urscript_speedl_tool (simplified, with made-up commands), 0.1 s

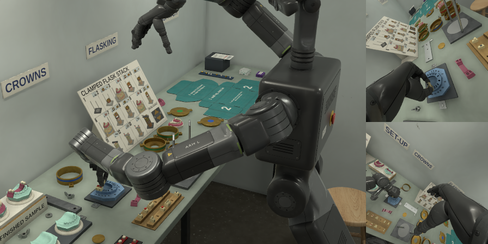R -94 434 1431, 0 100 0, -90 0 45, 96, tips 15 -12 123, 21 106 124, 4 106 125, -13 107 122, -28 104 102. L -264 874 1381, -6 100 2, -22 0 -97, 3, tips 15 -34 124, 16 -59 125, 7 -45 63, -10 -42 56, -22 -42 51. Base. Camera 944, 0 43 90, 100 0 0

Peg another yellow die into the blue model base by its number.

right: speedl(in_tool([0.003, -0.005, -0.001, 0.00, 0.00, 0.00]), a=5)
right: rq_move(0)
right: set_thumb([0.000, 0.000, 0.000])
right: set_index([0.000, 0.000, 0.000])
right: set_middle([0.000, 0.000, 0.000])
right: set_ring([0.000, 0.000, 0.000])
right: set_little([0.000, 0.000, 0.000])
left: speedl(in_tool([0.002, 0.005, 0.008, 0.00, 0.00, 0.00]), a=5)
left: rq_move(255)
left: set_thumb([0.000, 0.000, 0.000])
left: set_index([0.000, 0.000, 0.000])
left: set_middle([0.000, 0.000, 0.000])
left: set_ring([0.000, 0.000, 0.000])
left: set_little([0.000, 0.000, 0.000])
set_base([0.000, 0.000, 0.00])
